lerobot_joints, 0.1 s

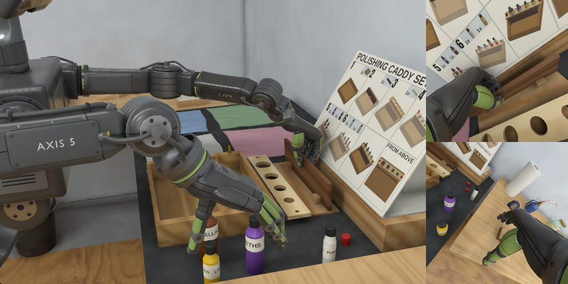R joints 41 115 -37 116 102 -52 13, 370 -468 213, 0 0 -100, 100 0 0, 96, tips 15 -12 123, 21 106 124, 4 106 125, -13 107 122, -28 104 102. L joints 84 2 -86 44 -124 62 -131, 695 15 72, 0 0 -100, -100 0 0, 9, tips 15 -34 125, 21 -59 125, 4 -56 126, -13 -56 123, -28 -57 109. Torso joints 373. Base. Camera 244 -988 591, 18 91 -39, 98 -21 -5
{"right_j1.pos": 41.1, "right_j2.pos": 114.5, "right_j3.pos": -36.9, "right_j4.pos": 115.8, "right_j5.pos": 101.8, "right_j6.pos": -51.8, "right_j7.pos": 12.6, "right_grip.pos": 100, "right_thumb_x.pos": 14.9, "right_thumb_y.pos": -12.0, "right_thumb_z.pos": 123.1, "right_index_x.pos": 21.1, "right_index_y.pos": 105.6, "right_index_z.pos": 124.2, "right_middle_x.pos": 3.9, "right_middle_y.pos": 106.3, "right_middle_z.pos": 125.3, "right_ring_x.pos": -12.6, "right_ring_y.pos": 106.7, "right_ring_z.pos": 121.6, "right_little_x.pos": -28.2, "right_little_y.pos": 104.3, "right_little_z.pos": 102.2, "left_j1.pos": 84.1, "left_j2.pos": 2.2, "left_j3.pos": -86.3, "left_j4.pos": 43.7, "left_j5.pos": -123.5, "left_j6.pos": 61.5, "left_j7.pos": -131.2, "left_grip.pos": 9, "left_thumb_x.pos": 15.3, "left_thumb_y.pos": -33.9, "left_thumb_z.pos": 125.1, "left_index_x.pos": 20.9, "left_index_y.pos": -58.6, "left_index_z.pos": 125.1, "left_middle_x.pos": 4.1, "left_middle_y.pos": -56.3, "left_middle_z.pos": 125.7, "left_ring_x.pos": -12.7, "left_ring_y.pos": -55.7, "left_ring_z.pos": 122.6, "left_little_x.pos": -27.8, "left_little_y.pos": -57.0, "left_little_z.pos": 109.5, "t1.pos": 373.4, "forward.pos": 0.0, "left.pos": 0.0, "turn_left.pos": 0.0}

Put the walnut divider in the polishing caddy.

{"right_j1.pos": 41.1, "right_j2.pos": 114.5, "right_j3.pos": -36.9, "right_j4.pos": 115.8, "right_j5.pos": 101.9, "right_j6.pos": -51.8, "right_j7.pos": 12.6, "right_grip.pos": 100, "right_thumb_x.pos": 14.9, "right_thumb_y.pos": -12.0, "right_thumb_z.pos": 123.1, "right_index_x.pos": 21.1, "right_index_y.pos": 105.6, "right_index_z.pos": 124.3, "right_middle_x.pos": 3.9, "right_middle_y.pos": 106.3, "right_middle_z.pos": 125.3, "right_ring_x.pos": -12.6, "right_ring_y.pos": 106.7, "right_ring_z.pos": 121.6, "right_little_x.pos": -28.2, "right_little_y.pos": 104.3, "right_little_z.pos": 102.2, "left_j1.pos": 84.1, "left_j2.pos": 2.2, "left_j3.pos": -86.3, "left_j4.pos": 43.7, "left_j5.pos": -123.5, "left_j6.pos": 61.5, "left_j7.pos": -131.2, "left_grip.pos": 7, "left_thumb_x.pos": 15.3, "left_thumb_y.pos": -33.9, "left_thumb_z.pos": 124.1, "left_index_x.pos": 20.9, "left_index_y.pos": -54.5, "left_index_z.pos": 125.1, "left_middle_x.pos": 4.1, "left_middle_y.pos": -57.3, "left_middle_z.pos": 124.7, "left_ring_x.pos": -12.6, "left_ring_y.pos": -56.9, "left_ring_z.pos": 121.2, "left_little_x.pos": -27.7, "left_little_y.pos": -52.8, "left_little_z.pos": 109.4, "t1.pos": 373.3, "forward.pos": 0.0, "left.pos": 0.2, "turn_left.pos": 0.0}
